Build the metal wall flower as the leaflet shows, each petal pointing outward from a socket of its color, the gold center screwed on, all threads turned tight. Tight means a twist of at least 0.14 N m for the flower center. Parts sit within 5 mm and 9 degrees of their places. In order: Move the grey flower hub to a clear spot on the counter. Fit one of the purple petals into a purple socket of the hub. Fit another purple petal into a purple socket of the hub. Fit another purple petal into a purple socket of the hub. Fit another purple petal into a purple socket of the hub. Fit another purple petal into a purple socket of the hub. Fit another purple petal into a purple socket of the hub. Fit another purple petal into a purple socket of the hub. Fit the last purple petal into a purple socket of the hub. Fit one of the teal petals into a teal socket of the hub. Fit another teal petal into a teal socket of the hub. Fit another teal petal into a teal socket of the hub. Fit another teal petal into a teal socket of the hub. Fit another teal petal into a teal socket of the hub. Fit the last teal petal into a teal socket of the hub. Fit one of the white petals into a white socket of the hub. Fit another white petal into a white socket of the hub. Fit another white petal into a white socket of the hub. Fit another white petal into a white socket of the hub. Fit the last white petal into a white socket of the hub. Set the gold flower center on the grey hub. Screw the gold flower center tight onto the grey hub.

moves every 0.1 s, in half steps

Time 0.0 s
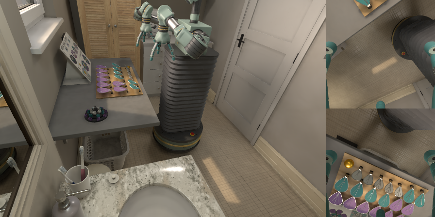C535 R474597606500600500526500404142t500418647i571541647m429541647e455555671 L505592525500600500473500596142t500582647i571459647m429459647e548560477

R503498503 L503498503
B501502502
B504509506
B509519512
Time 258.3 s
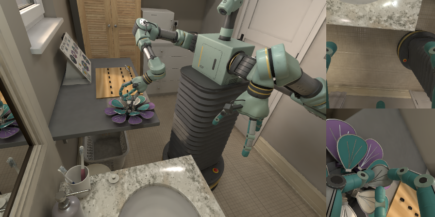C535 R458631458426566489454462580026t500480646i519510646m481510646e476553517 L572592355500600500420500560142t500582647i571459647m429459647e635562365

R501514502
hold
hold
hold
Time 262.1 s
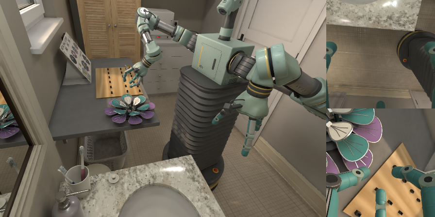C535 R459627498442581490443469576041t500472647i525514647m476514647e473543556 L572592356500600500420500560142t500582647i571459647m429459647e635562365

R481494680508494451500e557556755
R483496679504494462500e576586741
R483498682503494476500e596600721
R482500684499492496500e621614707
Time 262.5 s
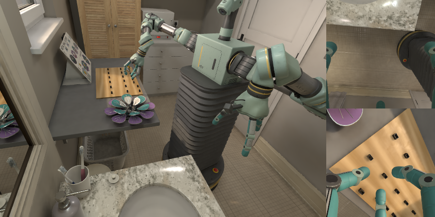C535 R457627525460591490435479573041t500472647i525514647m476514647e484554595 L572592356500600500420500560142t500582647i571459647m429459647e636562365

R482500687496494514500
R485500687492494531500
R486502686490494540500
R486502686488494545500e724632621
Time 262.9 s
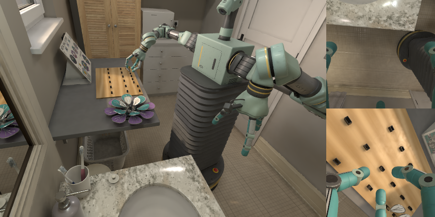C535 R453627554447584484436473572041t500472647i525515647m476514647e510574624 L572592356500600500420500560142t500582647i571459647m429459647e635562365

R486504686488494542500e725618586
R487510683492496533500e704592556
R485522672496498522500e661568530
R485542645498498513500e611546512
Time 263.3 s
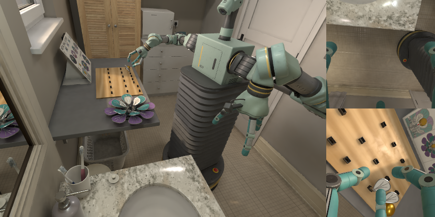C535 R451629581435573479439466571041t500472647i525515647m476514647e542590636 L572592356500600500420500560142t500582647i571459647m429459647e635562365

R485558614e566532503
R479564574
R476558542
R479540518
